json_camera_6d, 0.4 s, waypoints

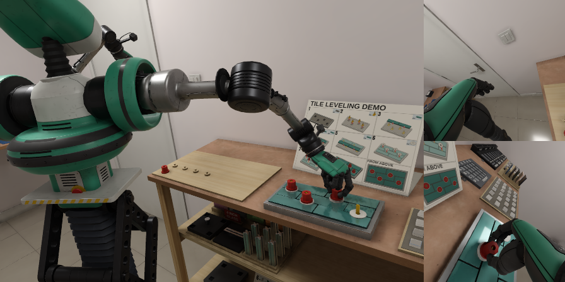R 389 157 909, 14 93 33, 72 14 -68, 19, tips 13 31 123, 24 66 125, 6 63 124, -10 40 61, -21 39 55. L -361 -287 1323, 14 94 33, -18 35 -92, 96, tips 15 12 123, 21 -106 124, 4 -106 125, -13 -107 122, -28 -104 102. Base. Camera 1412, -13 -93 -33
{"right": {"position": [0.389, 0.157, 0.909], "rotation": [0.682, -0.333, 0.651, 0.718, 0.139, -0.682], "gripper": 0.019, "thumb": [0.013, 0.031, 0.123], "index": [0.024, 0.066, 0.125], "middle": [0.006, 0.063, 0.124], "ring": [-0.010, 0.040, 0.061], "little": [-0.021, 0.039, 0.055]}, "left": {"position": [-0.361, -0.287, 1.323], "rotation": [0.975, -0.066, -0.214, -0.178, 0.348, -0.920], "gripper": 0.096, "thumb": [0.015, 0.012, 0.123], "index": [0.021, -0.106, 0.124], "middle": [0.004, -0.106, 0.125], "ring": [-0.013, -0.107, 0.122], "little": [-0.028, -0.104, 0.102]}, "base": [0.000, 0.000, 0.000]}

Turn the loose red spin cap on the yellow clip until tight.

{"right": {"position": [0.389, 0.158, 0.911], "rotation": [0.989, -0.098, -0.111, -0.073, 0.330, -0.941], "gripper": 0.004, "thumb": [0.018, 0.050, 0.118], "index": [0.022, 0.056, 0.122], "middle": [0.005, 0.056, 0.122], "ring": [-0.010, 0.041, 0.057], "little": [-0.021, 0.040, 0.053]}, "left": {"position": [-0.361, -0.287, 1.322], "rotation": [0.975, -0.066, -0.214, -0.179, 0.348, -0.920], "gripper": 0.096, "thumb": [0.015, 0.012, 0.123], "index": [0.021, -0.106, 0.124], "middle": [0.004, -0.106, 0.125], "ring": [-0.013, -0.107, 0.122], "little": [-0.028, -0.104, 0.102]}, "base": [0.000, 0.000, 0.000]}
